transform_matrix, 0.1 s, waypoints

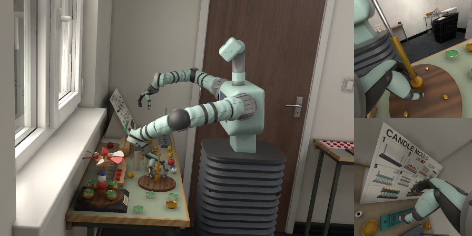R 501 -381 223, 0 0 -100, 70 -71 0, 60, tips 13 3 105, 20 76 105, 5 76 105. L 416 234 36, -6 42 -91, 99 13 0, 37, tips 13 -14 104, 20 -65 106, 6 -64 105. Base. Camera 490 1793 689, -9 -97 -23, -99 7 9
right matrix: 0.710 0.704 0.000 0.501 0.704 -0.710 0.000 -0.381 0.000 0.000 -1.000 0.223; gripper: 0.060; thumb: 0.013 0.003 0.105; index: 0.020 0.076 0.105; middle: 0.005 0.076 0.105
left matrix: -0.113 0.992 -0.057 0.416 0.899 0.127 0.418 0.234 0.422 -0.004 -0.906 0.036; gripper: 0.037; thumb: 0.013 -0.014 0.104; index: 0.020 -0.065 0.106; middle: 0.006 -0.064 0.105
base: 0.000 0.000 0.000

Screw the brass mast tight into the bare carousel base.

right matrix: 0.704 0.710 -0.004 0.501 0.710 -0.704 0.001 -0.380 -0.002 -0.004 -1.000 0.223; thumb: 0.013 0.003 0.104
left matrix: -0.532 0.807 -0.255 0.416 0.732 0.590 0.341 0.234 0.426 -0.005 -0.905 0.035; gripper: 0.026; thumb: 0.013 -0.020 0.104; index: 0.020 -0.058 0.105; middle: 0.006 -0.059 0.105
